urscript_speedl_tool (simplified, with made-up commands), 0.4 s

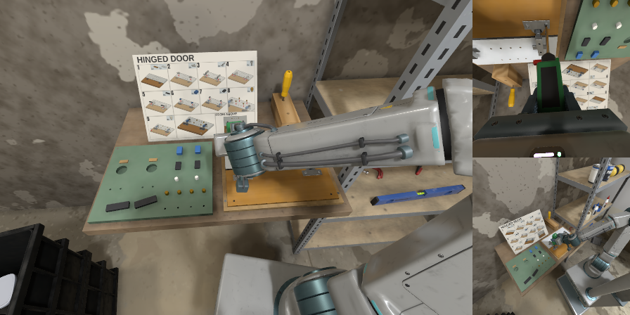R -4 414 410, -11 63 77, -99 0 -14, 42. Base. Camera 587, 0 77 64, 100 0 0

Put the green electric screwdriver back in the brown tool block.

speedl(in_tool([-0.045, -0.013, -0.028, 0.00, 0.00, 0.00]), a=5)
rq_move(181)
set_base([0.000, 0.000, 0.000])
